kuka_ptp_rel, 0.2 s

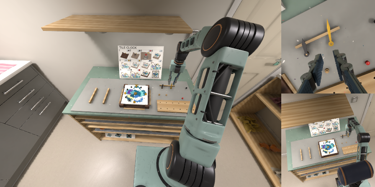R joints 18 39 14 83 -10 59 8, 589 -82 962, 0 0 -100, -16 -99 0, 27. Torso joints 358. Base. Camera -2 140 1491, 65 4 -76, 6 -100 0

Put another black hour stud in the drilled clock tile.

PTP_REL {A1 4.61, A2 2.88, A3 -0.69, A4 -5.19, A5 0.08, A6 2.20, A7 -6.02}
